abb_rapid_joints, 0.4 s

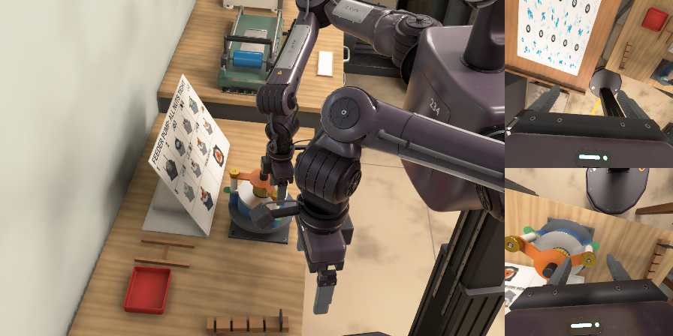R joints 83 61 -115 118 -64 -17 141, 350 -247 190, 0 0 -100, -6 100 0, 67. L joints 161 49 -142 113 -85 40 135, 415 298 541, 0 0 -100, 0 -100 0, 110. Torso joints 925. Base. Camera 611 836 1245, -13 -74 -66, -99 14 4
T_ROB_R: MoveAbsJ [82.9,61.2,-114.5,118.5,-63.7,-17.1,140.8], vmax, fine, tool0;
T_ROB_R: g_MoveTo 66.9;
T_ROB_L: MoveAbsJ [160.8,48.8,-141.9,112.5,-84.5,40.0,135.3], vmax, fine, tool0;
T_ROB_L: g_MoveTo 110.0;
Set_torso [925.3];
Set_base [0.0,0.0,0.0];

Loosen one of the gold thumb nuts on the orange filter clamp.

T_ROB_R: MoveAbsJ [81.6,60.4,-114.8,117.1,-62.5,-17.7,140.0], vmax, fine, tool0;
T_ROB_R: g_MoveTo 44.1;
T_ROB_L: MoveAbsJ [160.8,48.7,-141.9,112.5,-84.5,40.0,135.3], vmax, fine, tool0;
Set_base [0.0,-0.1,0.0];
